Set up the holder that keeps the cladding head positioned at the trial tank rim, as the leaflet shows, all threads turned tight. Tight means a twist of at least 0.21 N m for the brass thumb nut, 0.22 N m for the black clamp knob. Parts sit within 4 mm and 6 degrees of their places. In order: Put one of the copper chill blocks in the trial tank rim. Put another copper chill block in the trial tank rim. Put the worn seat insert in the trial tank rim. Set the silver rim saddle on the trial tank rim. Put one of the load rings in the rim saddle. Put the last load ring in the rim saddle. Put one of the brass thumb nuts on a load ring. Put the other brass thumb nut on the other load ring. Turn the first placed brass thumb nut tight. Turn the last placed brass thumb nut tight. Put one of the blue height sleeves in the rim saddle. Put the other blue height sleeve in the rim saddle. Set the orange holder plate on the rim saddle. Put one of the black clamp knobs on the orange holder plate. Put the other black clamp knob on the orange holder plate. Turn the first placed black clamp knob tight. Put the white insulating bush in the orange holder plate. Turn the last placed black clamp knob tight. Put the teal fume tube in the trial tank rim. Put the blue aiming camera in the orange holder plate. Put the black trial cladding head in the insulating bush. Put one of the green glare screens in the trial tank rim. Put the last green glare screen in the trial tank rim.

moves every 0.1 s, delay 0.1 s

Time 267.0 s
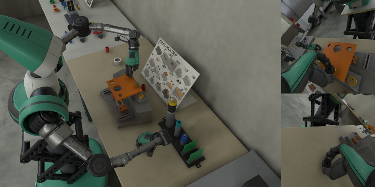C548 R506786411500600501417499556024t516527624i524566625m505567625r490543556l478542551e456733362 L487736510501600502496498600035t516478624i524428626m506428625r490459557l478459552e411688563

L499498499498439499500i500499500m500499500r500499504l500501504e455486521
L499499499498445499500t499501500r500500504l500500503
L499498499499450498500r500501502l500500503e474481506
L499499499499454499500r500500502
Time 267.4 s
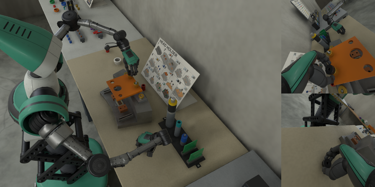C548 R506786411500600501417499556024t516527624i524566625m505567625r490543556l478542551e456733362 L486736510500600502427499568037t515479624i524427626m506427625r490459561l478460556e397682569

L500498498499455499500r500500502l501500502
L500500499500454499500r500499503e502491497
L500500499500451499500r500500502e513500495
L501500499500445500500r500500502l500501501
